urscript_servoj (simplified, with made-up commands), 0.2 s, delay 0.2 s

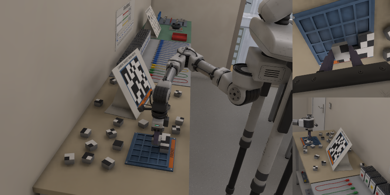R joints 50 97 -96 131 92 -82 82, 585 95 75, 0 -1 -100, -1 -100 1, 40. Torso joints 683. Base. Camera 546 1118 818, 9 -88 -47, -99 -14 7
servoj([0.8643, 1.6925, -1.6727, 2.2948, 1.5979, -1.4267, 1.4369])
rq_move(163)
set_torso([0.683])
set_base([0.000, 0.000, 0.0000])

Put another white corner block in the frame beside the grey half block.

servoj([0.8558, 1.6870, -1.6786, 2.2897, 1.5957, -1.4261, 1.4382])
rq_move(186)
set_base([0.000, 0.000, 0.0001])
